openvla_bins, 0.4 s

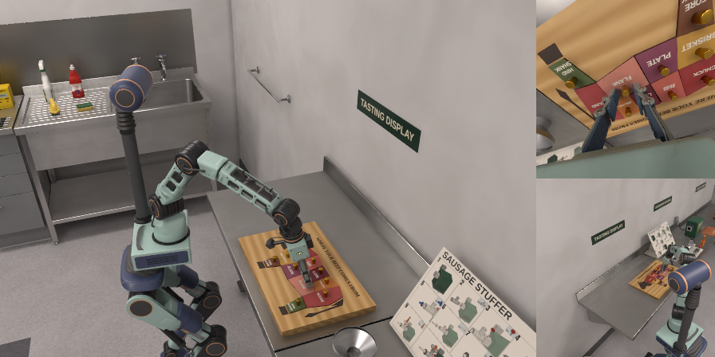R 129 330 1573, 26 81 53, -15 -50 85, 34. Base. Camera 1142, -2 -86 -50

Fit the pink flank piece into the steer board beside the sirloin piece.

117 98 118 128 126 127 62 128 128 128
